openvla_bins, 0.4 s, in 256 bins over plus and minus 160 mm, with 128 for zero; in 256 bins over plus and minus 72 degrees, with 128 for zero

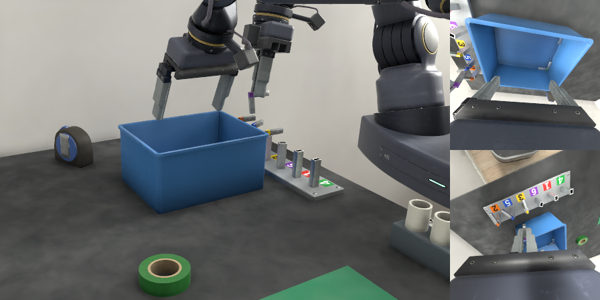R 62 -111 949, -18 98 13, 31 18 -93, 5. L -59 -72 849, -26 75 60, -81 17 -57, 106. Camera 1222, 4 -93 -35

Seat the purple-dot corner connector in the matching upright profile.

152 135 134 141 140 141 1 113 129 136 119 136 123 247
